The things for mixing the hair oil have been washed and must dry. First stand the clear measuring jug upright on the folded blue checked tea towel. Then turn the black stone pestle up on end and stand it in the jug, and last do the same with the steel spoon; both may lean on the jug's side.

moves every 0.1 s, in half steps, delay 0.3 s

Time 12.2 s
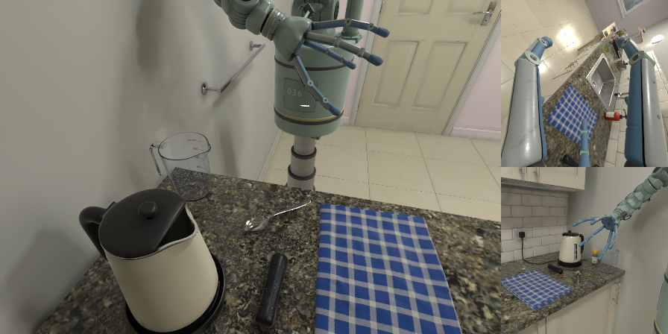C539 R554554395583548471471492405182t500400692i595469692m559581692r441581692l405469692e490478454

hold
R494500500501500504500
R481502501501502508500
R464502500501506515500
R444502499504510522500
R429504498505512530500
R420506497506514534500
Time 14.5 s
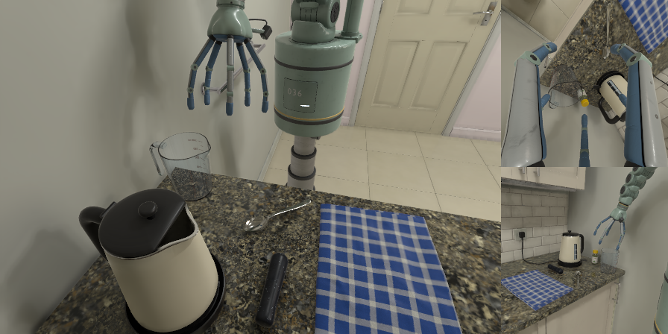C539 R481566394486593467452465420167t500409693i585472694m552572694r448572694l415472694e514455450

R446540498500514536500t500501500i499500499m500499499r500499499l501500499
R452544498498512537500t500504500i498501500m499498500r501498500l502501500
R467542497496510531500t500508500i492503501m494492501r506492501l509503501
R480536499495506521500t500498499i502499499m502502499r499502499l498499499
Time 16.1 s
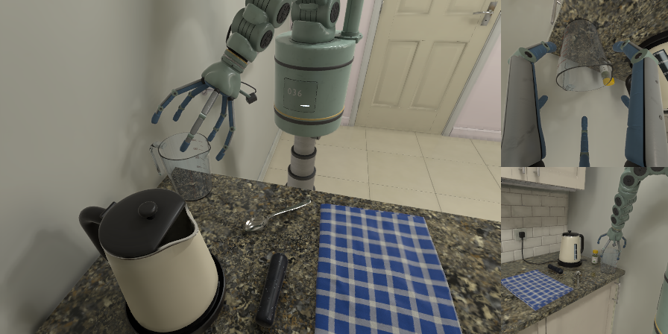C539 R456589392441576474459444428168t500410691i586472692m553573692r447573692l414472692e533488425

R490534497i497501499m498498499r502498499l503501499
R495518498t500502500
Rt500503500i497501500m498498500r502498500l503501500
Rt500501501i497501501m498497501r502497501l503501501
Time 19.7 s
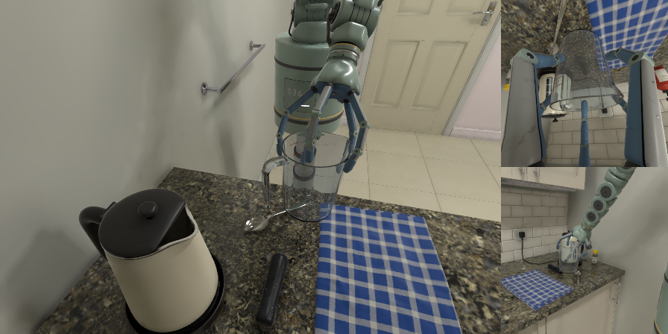C539 R530580353472575441517443420105t500431692i569478693m540555692r476532691l435479692e567478427

R576544474499464498500m480480498l527512498
R556552479499468498500m480480498l526512498
R536552487499476498500t499514500i481507500m480480498l526512498
R516542492499484498500t499514500i482507500m480480498l526512498
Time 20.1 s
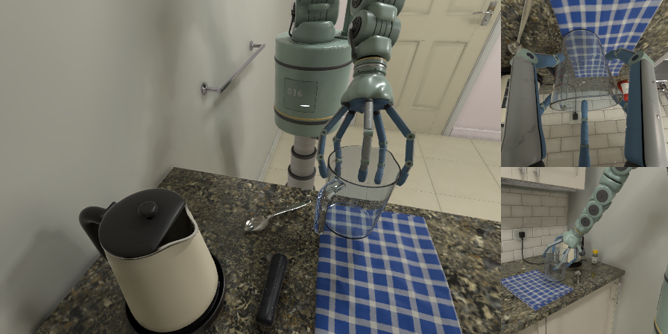C539 R551586346488576436537443426105t500431692i569478693m540555692r476533691l435479692e569481423

R504534501t499514500m480480498l526512498
R498522501t499514500m480480498l526512498
R500510500t499514500m480480498l527512498
Rt499514500i482506500m480480498l527512498
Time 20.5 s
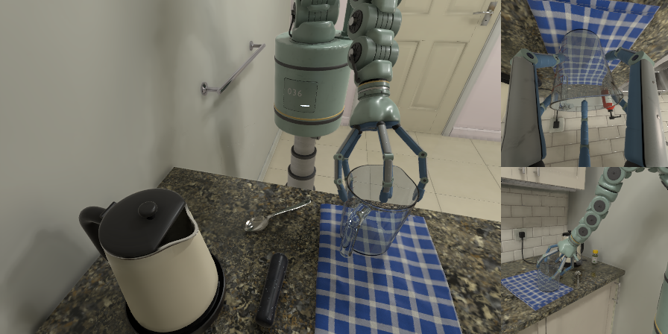C539 R558596344498576435547443432105t500431692i569478693m540555692r476532691l435479692e565488417

Rt499514500m480480498l526512498
Rt499514500i483506500m480480498l526512498
Rt499510500i487505500m485485499l520509499
Rt500503500i496502500m495495500l507503500
R499498498t500499500i501500500m500501500l499500500
R500496500t500499500i501500500m501501500r499501500l499500500
R500496500t500499500i501500500m501501500r498502500l498499500
Rt500498500i502499500m501501500r498503500
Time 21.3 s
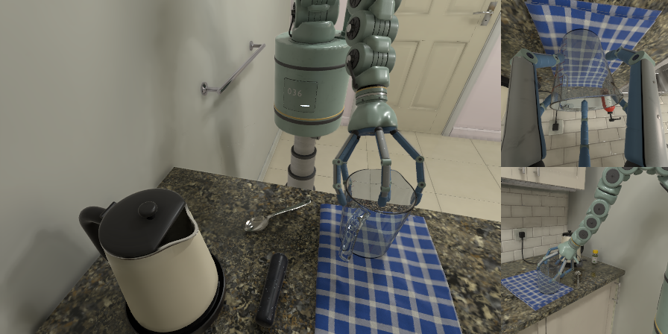C539 R558599344499576435547443432106t500430692i569477692m540555692r476532691l435479692e564491416

Rt500496500i506498500m503504500r495507500l495498500
Rt500493500i512496500m506509500r489515501l490497500
Rt500490500i515495500m509512500r483523501l486496500
Rt500494500i510497499m506508500r483523500l491497500
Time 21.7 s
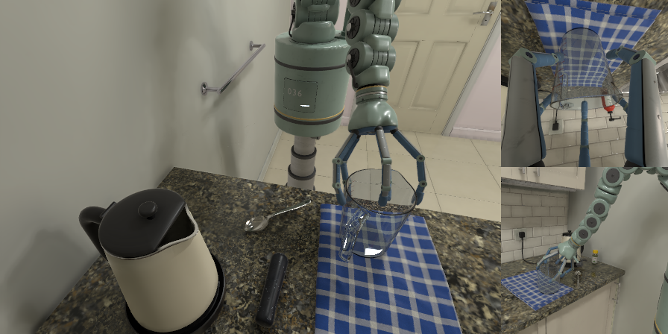C539 R558598344499576435547443432111t500428691i572477692m541557692r475534691l432478691e564490416

Ri503499499m502502500r487518500l497499500
Ri498501500m499498500l502501500
R498498501i497501500l503501500
R499486504i497501500
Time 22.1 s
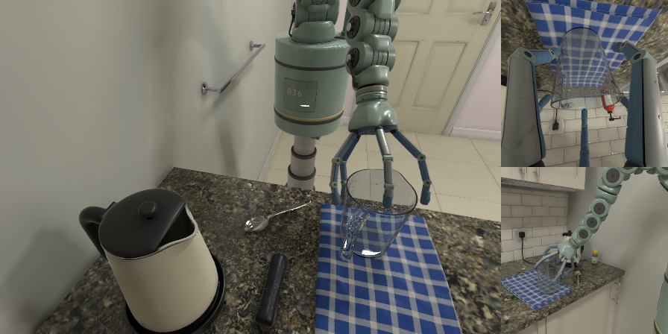C539 R558598344499576435547443433146t500418692i587472692m550568692r459557692l419474692e564490416

R500470506i496501500
R502452510i496501500
R499440515i496501500
R492422518505502496500i496501500
